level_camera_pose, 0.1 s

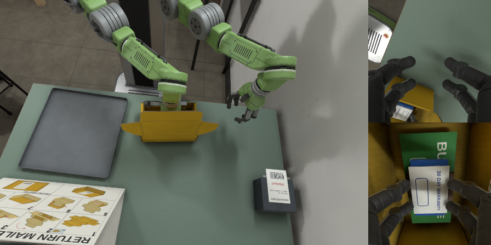R 16 746 344, 0 100 0, -5 0 100, 50, tips 19 -34 146, 18 33 146, -18 32 146, -18 -33 147. L 270 684 366, -14 99 -1, 45 6 -89, 39, tips 18 28 147, 18 -28 147, -18 -28 147, -18 28 146. Base. Camera 808, 9 91 41, 100 -10 0
R504686336500600500495500600050t500500500i500500500m500500500r500500500 L567671341486599499545506411039t500500500i500500500m500500500r500500500 B500500500

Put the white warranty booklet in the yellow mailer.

R504687336500600499496501600056t500499500i500504500m500505501r500498500 L567671341486599499545506411040i500499500
